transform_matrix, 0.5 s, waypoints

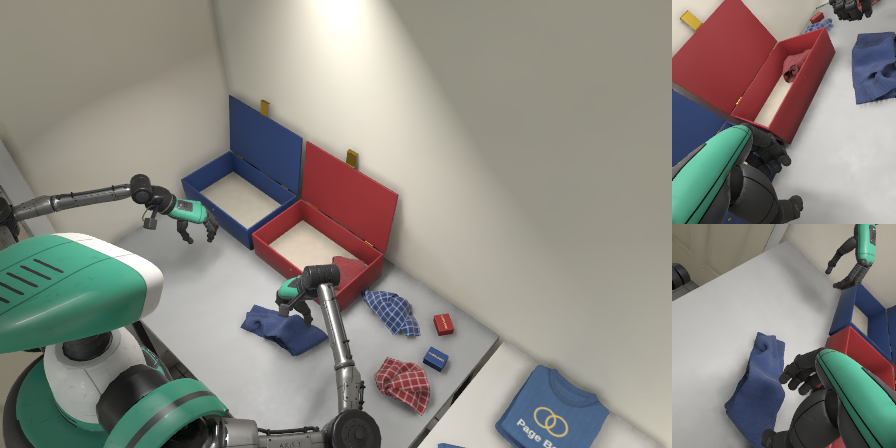R 455 -63 127, 1 -14 -99, -2 99 -14, 56, tips 15 11 124, 21 82 125, 4 82 125, -12 82 121, -28 85 110. L 450 314 135, 1 1 -100, -81 59 -1, 36, tips 15 -21 124, 21 -72 125, 4 -72 125, -12 -72 121, -27 -75 109. Base. Camera 0 -621 1205, 50 47 -73, 67 -74 -1
right matrix: -1.000 -0.025 0.007 0.455 -0.025 0.990 -0.138 -0.063 -0.003 -0.138 -0.990 0.127; gripper: 0.056; thumb: 0.015 0.011 0.124; index: 0.021 0.082 0.125; middle: 0.004 0.082 0.125; ring: -0.012 0.082 0.121; little: -0.028 0.085 0.110
left matrix: -0.591 -0.806 0.011 0.450 -0.806 0.592 0.005 0.314 -0.011 -0.005 -1.000 0.135; gripper: 0.036; thumb: 0.015 -0.021 0.124; index: 0.021 -0.072 0.125; middle: 0.004 -0.072 0.125; ring: -0.012 -0.072 0.121; little: -0.027 -0.075 0.109
base: 0.000 0.000 0.000

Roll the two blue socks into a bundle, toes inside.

right matrix: -0.997 0.078 0.006 0.463 0.077 0.982 0.173 -0.108 0.008 0.173 -0.985 0.103; index: 0.021 0.083 0.125; ring: -0.012 0.083 0.121
left matrix: -0.591 -0.806 0.010 0.450 -0.806 0.592 0.006 0.314 -0.011 -0.005 -1.000 0.135; thumb: 0.015 -0.021 0.125; index: 0.021 -0.073 0.125; middle: 0.004 -0.072 0.126
